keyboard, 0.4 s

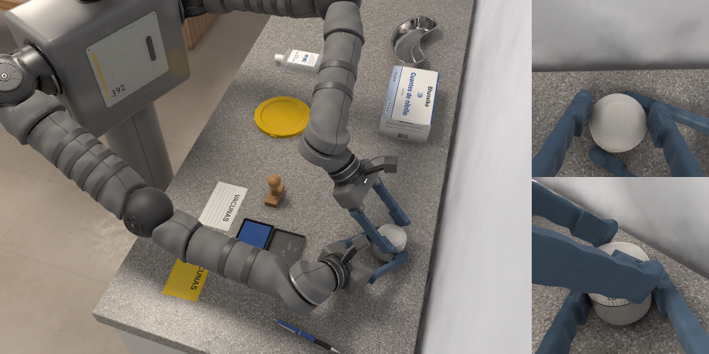R 221 919 569, 74 37 56, 61 0 -79, 61. L 228 873 572, 58 73 -35, -52 0 -86, 60. Camera 940, -3 77 64, 100 4 0

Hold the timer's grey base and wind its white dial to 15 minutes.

R> x11 L> s1 e17 x9
